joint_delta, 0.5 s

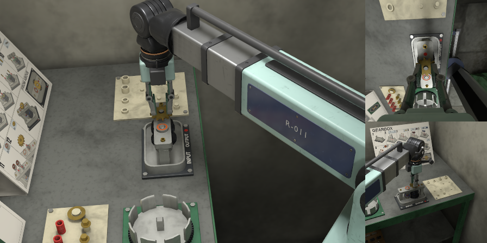R joints 17 90 76 76 0 -90 35, 634 -179 123, 0 0 -100, -79 -61 0, 22. Torso joints 715. Base. Camera -43 654 934, 47 -63 -62, -83 -56 -5

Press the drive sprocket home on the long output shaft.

R500505500500500494500535 B500500500
